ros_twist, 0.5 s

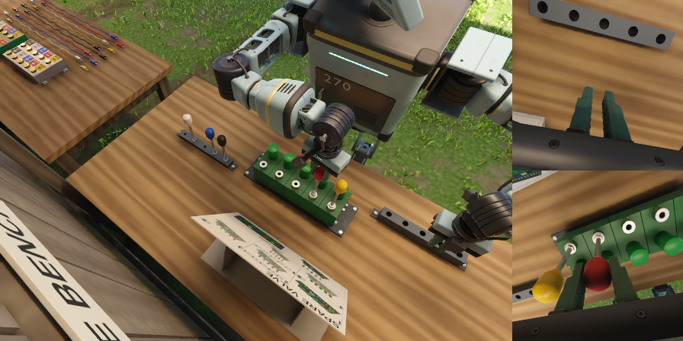R 401 64 236, -2 2 -100, -15 -99 -2, 30. L 373 408 171, 0 -1 -100, 1 100 -1, 14. Base. Camera 811 170 904, -41 -33 -85, -59 81 -3

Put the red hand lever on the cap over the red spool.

right_twist: {linear: {x: 0.000, y: 0.000, z: -0.001}, angular: {x: -0.03, y: 0.02, z: -2.04}}
right_gripper: {position: 0.000}
left_twist: {linear: {x: 0.000, y: 0.000, z: 0.000}, angular: {x: 0.00, y: 0.00, z: 0.00}}
left_gripper: {position: 0.014}
cmd_vel: {linear: {x: 0.000, y: 0.000}, angular: {z: 0.000}}
